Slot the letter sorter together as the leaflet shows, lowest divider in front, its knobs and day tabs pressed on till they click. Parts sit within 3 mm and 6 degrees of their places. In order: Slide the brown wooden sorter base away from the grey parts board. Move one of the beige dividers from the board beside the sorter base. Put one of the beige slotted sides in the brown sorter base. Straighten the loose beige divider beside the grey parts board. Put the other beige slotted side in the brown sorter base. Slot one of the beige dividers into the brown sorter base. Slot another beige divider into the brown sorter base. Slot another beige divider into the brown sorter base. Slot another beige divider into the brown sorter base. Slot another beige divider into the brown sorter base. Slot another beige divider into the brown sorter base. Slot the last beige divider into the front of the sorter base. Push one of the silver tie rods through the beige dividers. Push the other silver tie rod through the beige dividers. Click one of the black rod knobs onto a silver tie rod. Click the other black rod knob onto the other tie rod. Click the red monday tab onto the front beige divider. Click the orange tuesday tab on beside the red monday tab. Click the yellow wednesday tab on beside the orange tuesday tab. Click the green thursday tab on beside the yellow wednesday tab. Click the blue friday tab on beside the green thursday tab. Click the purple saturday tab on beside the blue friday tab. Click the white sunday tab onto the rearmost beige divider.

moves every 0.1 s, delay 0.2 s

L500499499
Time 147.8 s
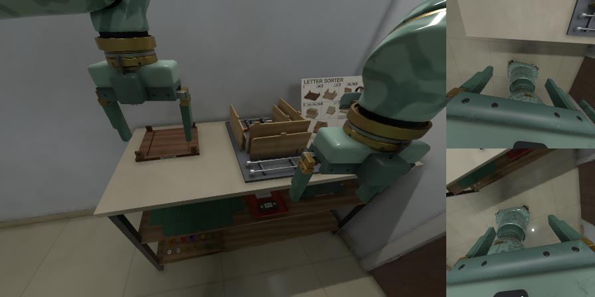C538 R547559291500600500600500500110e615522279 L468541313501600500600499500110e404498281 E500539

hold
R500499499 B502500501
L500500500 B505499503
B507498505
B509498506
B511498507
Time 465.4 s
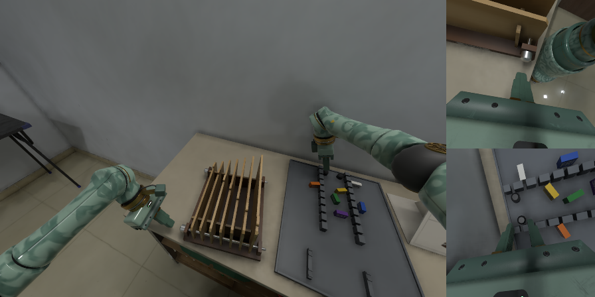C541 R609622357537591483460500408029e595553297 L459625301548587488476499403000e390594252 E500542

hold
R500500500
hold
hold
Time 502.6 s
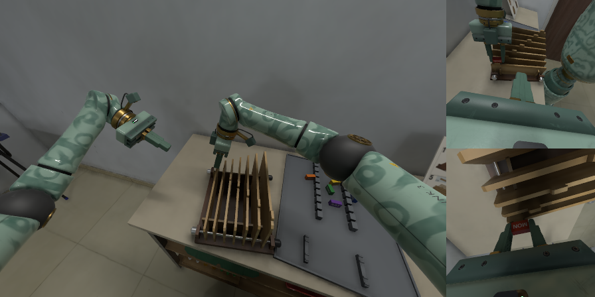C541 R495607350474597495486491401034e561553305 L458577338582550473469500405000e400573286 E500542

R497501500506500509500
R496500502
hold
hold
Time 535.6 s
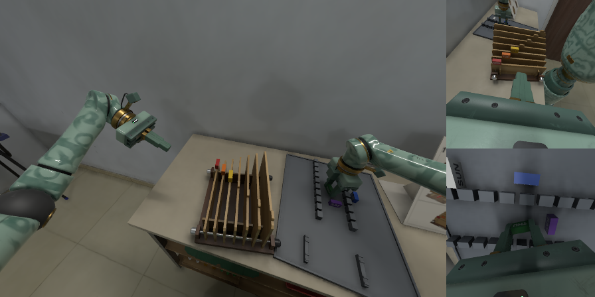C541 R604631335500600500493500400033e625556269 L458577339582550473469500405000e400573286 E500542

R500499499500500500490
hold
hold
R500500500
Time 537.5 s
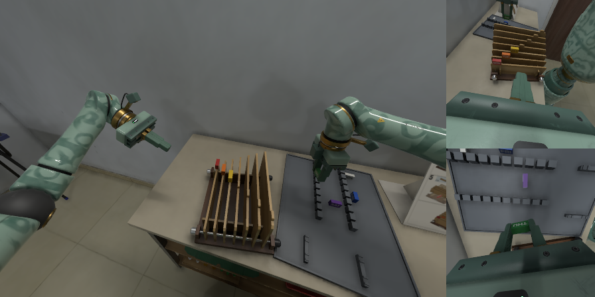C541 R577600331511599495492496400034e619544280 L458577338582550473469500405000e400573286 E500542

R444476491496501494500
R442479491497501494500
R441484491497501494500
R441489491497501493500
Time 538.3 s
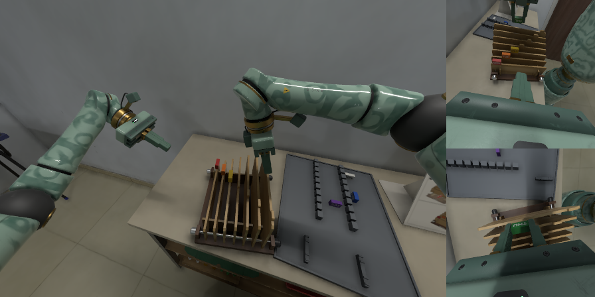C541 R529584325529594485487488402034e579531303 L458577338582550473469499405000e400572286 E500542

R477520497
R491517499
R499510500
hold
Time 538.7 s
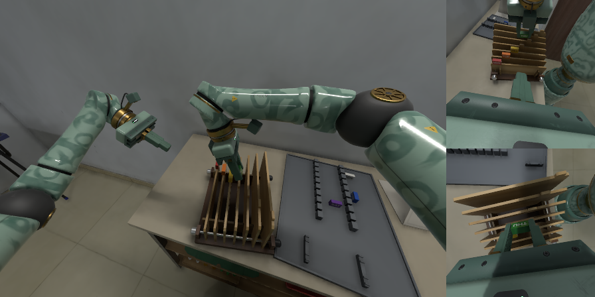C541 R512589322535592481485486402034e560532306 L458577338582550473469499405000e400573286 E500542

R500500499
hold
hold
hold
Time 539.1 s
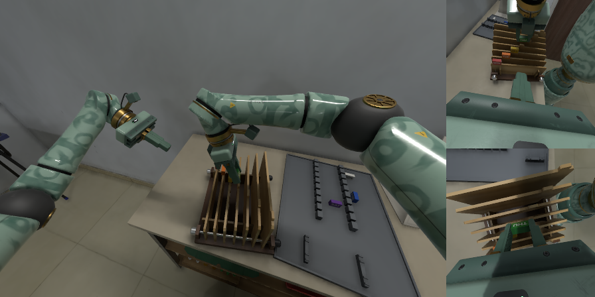C541 R511592322534592482485486402034e559534306 L458577338582550473469500405000e400573286 E500542

R500505500
R500509499
R500511499
R500510499
R500508500
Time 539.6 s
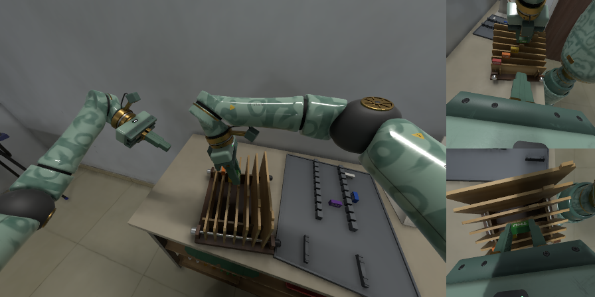C541 R511593322534592482485486402034e559535306 L458577338582550473469500405000e400573286 E500542

R500504500
R502502498
R504501496
R506500495
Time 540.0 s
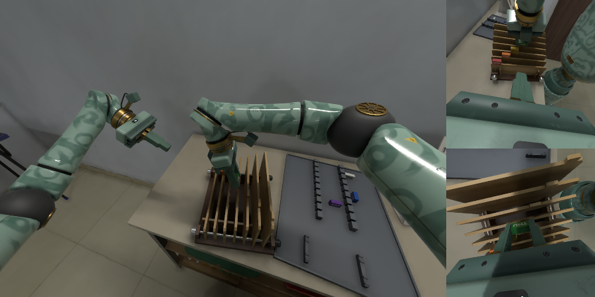C541 R511597322534592482485486402034e559537306 L458577338582550473469500405000e400573286 E500542

R506500496500500501500
R505501496502500507500
R503502497504500514500
R503503497506501517500e538524495
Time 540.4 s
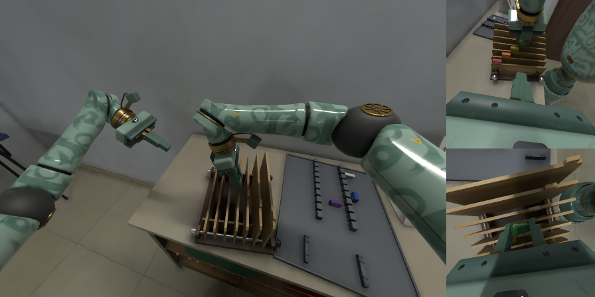C541 R513597321534592482485487402034e562538306 L458577338582550473469500405000e400573286 E500542

R503504497508501517500
R502505498509500516500
R500506498508500513500
R498505499504500508500
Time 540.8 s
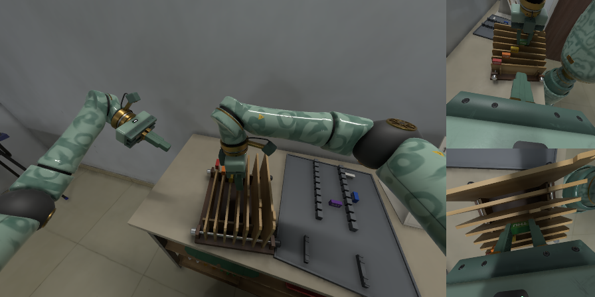C541 R514597321510599494487495401034e579547303 L458577338582550473469500405000e400573286 E500542

R496505500
R496504501
hold
hold
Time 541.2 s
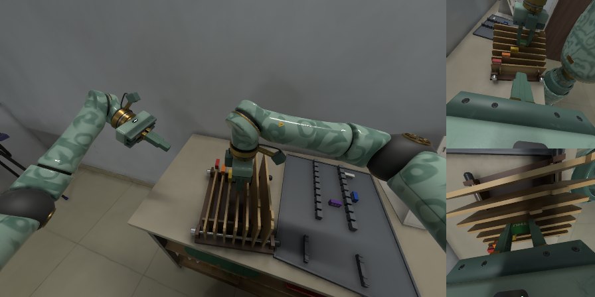C541 R513598321500600500487500401034e582550302 L458576338582550473469500405000e400573286 E500542

hold
hold
hold
R500503499
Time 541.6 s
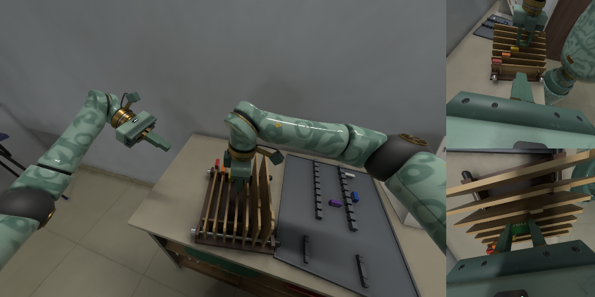C541 R512599321500600499488499401034e581551302 L458576338582550473469500405000e400572286 E500542

R500507499
R500509499
R501511499
hold
R500511499
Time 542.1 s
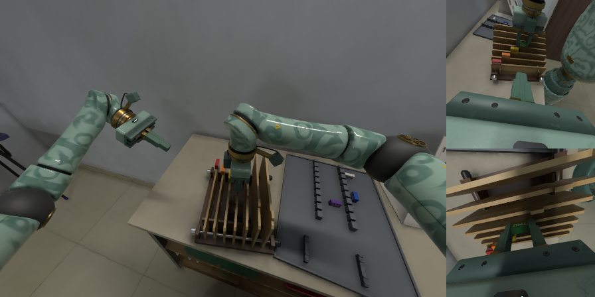C541 R512600322500600500488500401034e581551302 L458576339582550473469500405000e400573286 E500542

hold
hold
R500507499
R500504499
R500500499
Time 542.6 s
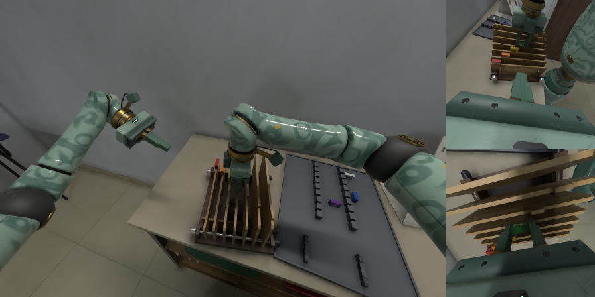C541 R512600322500600500488500401034e581551303 L458577339582550473469500405000e400573286 E500542

R500498499
R500497499
hold
hold
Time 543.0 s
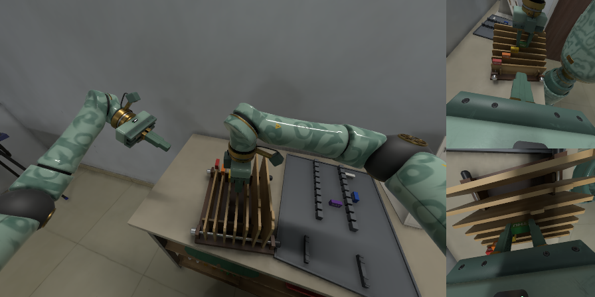C541 R512600321500600499488499401034e581551302 L458576338582550473469499405000e400572286 E500542

hold
R500498499500500500510
hold
hold
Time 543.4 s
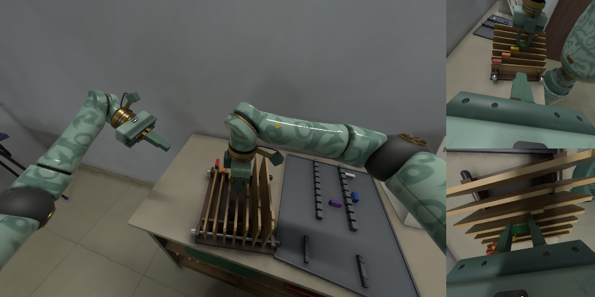C541 R512599321500600499488500401035e581551302 L458576338582550473469500405000e400572286 E500542

hold
R500499500
R500494500
R500485499
R501471499
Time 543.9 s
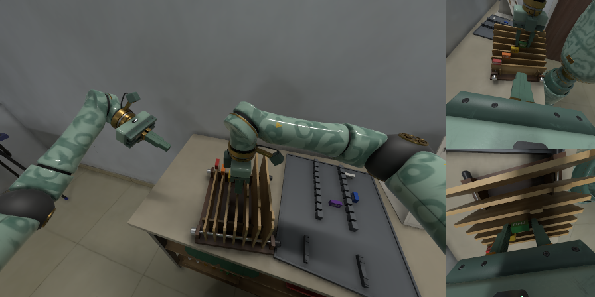C541 R512599321500600499488499401044e581550302 L458576338582550473469500405000e400572286 E500542

R505459500500501500508
R521461500500502500500e517478496
R540470501500503500500e533485489
R554491502500503500500
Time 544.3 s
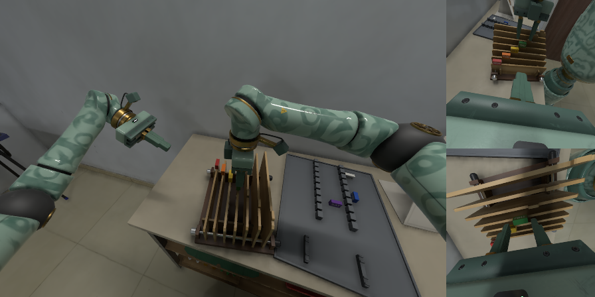C541 R513588321500600500487500401052e582543303 L458576338582550473469500405000e400572286 E500542

R560508503500504500500
R561519503499504500500
R560521503499504500500
R560521502500504499500
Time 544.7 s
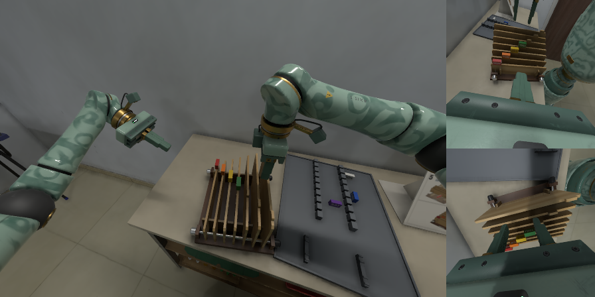C541 R533583322499600500483500402052e599541296 L458577338582550473469500405000e400573286 E500542

R559521503500504499500
R560521503500504500500
R559521503500504500500
R560521502500504499500
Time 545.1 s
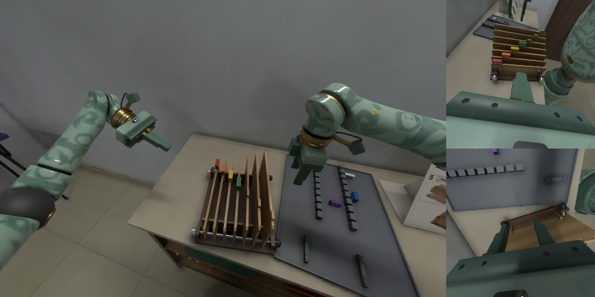C541 R558592324500600500477499403052e617544282 L458577338582550473469500405000e400573286 E500542

R560521503500504499500
R560521503500504500500
R559521503501504500500
R560521503501505500500
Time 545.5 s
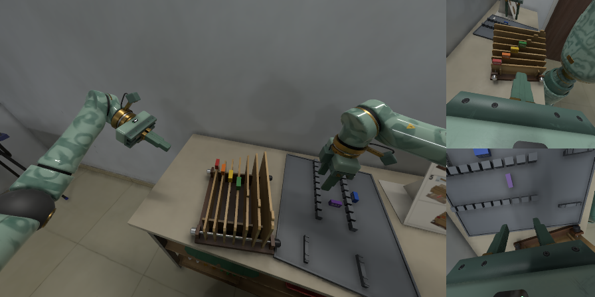C541 R583601325500600499472499404052e627546268 L458577338582550473469500405000e400573286 E500542

R558520503500505499500
R554519503500504499500
R546516503500503499500
R534511502
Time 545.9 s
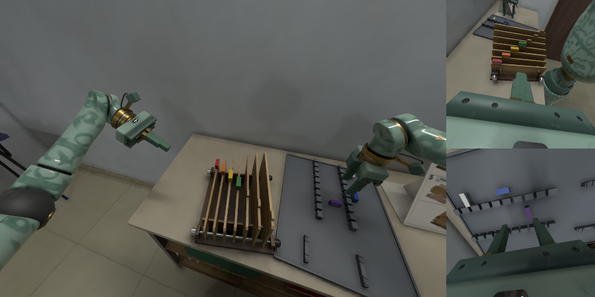C541 R608610326499600499465499406052e632547259 L458577338582550473469500405000e400573286 E500542

R520507501501501500500
R509503501
R502500500
hold
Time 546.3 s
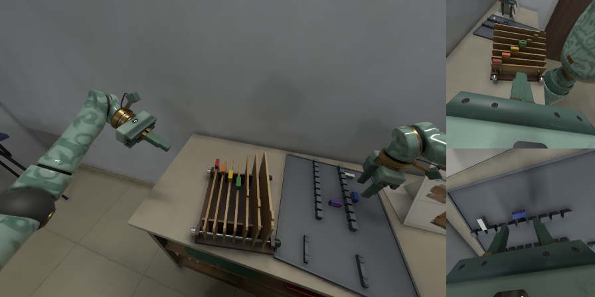C541 R623615327500600499463499407052e633547257 L458577338582550473469500405000e400573286 E500542

hold
hold
R500505500
R500511500
R500518500500501500500
